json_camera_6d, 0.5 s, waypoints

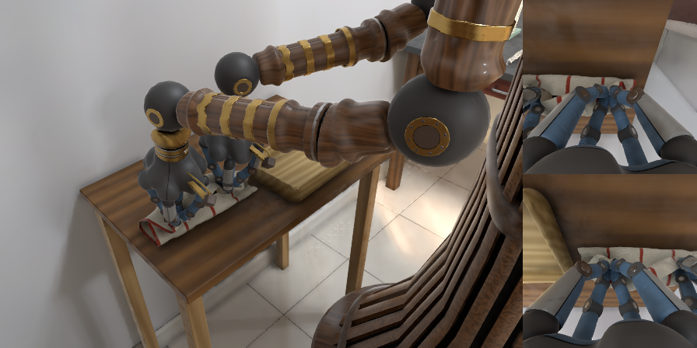R -74 15 999, -10 69 72, -99 -10 -5, 3, tips 0 -12 181, 13 1 182, 1 10 183, -9 -1 183. L -180 83 920, -11 69 72, -4 72 -70, 1, tips 0 11 181, 14 -1 180, 2 -10 183, -9 0 183. Base. Camera 679, -4 -79 -61
{"right": {"position": [-0.074, 0.015, 0.999], "rotation": [-0.038, 0.716, -0.697, -0.994, -0.100, -0.048], "gripper": 0.003, "thumb": [0.000, -0.012, 0.181], "index": [0.013, 0.001, 0.182], "middle": [0.001, 0.010, 0.183], "ring": [-0.009, -0.001, 0.183]}, "left": {"position": [-0.180, 0.083, 0.920], "rotation": [0.994, 0.098, 0.051, -0.035, 0.718, -0.695], "gripper": 0.001, "thumb": [0.000, 0.011, 0.181], "index": [0.014, -0.001, 0.180], "middle": [0.002, -0.010, 0.183], "ring": [-0.009, 0.000, 0.183]}, "base": [0.000, 0.000, 0.000]}

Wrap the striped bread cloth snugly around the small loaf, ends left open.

{"right": {"position": [-0.067, -0.007, 0.997], "rotation": [-0.037, 0.710, -0.703, -0.995, -0.092, -0.040], "gripper": 0.000, "thumb": [0.000, -0.004, 0.177], "index": [0.003, 0.000, 0.177], "middle": [0.000, -0.003, 0.177], "ring": [0.003, 0.000, 0.178]}, "left": {"position": [-0.190, 0.067, 0.908], "rotation": [0.995, 0.086, 0.039, -0.034, 0.708, -0.706], "gripper": 0.000, "thumb": [0.000, 0.002, 0.177], "index": [0.004, 0.000, 0.175], "middle": [0.000, 0.003, 0.177], "ring": [0.005, 0.000, 0.177]}, "base": [0.000, 0.000, 0.000]}
